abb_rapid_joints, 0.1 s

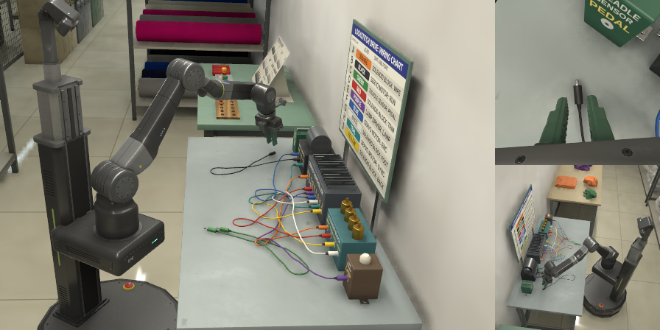R joints -74 51 51 0 61 1, 317 671 65, 8 28 -96, 96 -29 0, 21. Torso joints 296. Base. Camera 1137 -1179 921, -40 81 -43, 88 47 5
MoveAbsJ [-74.3,51.4,50.6,-0.2,60.7,1.1], vmax, fine, tool0;
g_MoveTo 21.3;
Set_torso [296.2];
Set_base [0.0,0.0,0.0];

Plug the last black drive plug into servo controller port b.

MoveAbsJ [-74.2,52.0,50.5,-0.1,60.1,1.1], vmax, fine, tool0;
